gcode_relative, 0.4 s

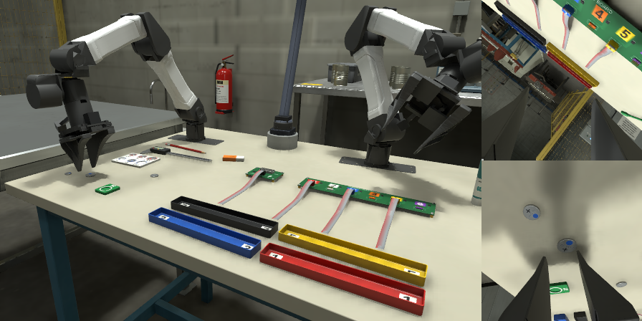R 492 -343 30, 6 32 -95, -99 12 -2, 35. L 291 350 135, 79 -38 -48, 12 86 -49, 75. Camera 1053 342 304, -86 -40 -31, -43 90 1

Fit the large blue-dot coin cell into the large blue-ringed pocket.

T1 G91 G1 X2.8 Y1.2 Z-3.2 A-0.4 B0.3 C2.2 S35.5
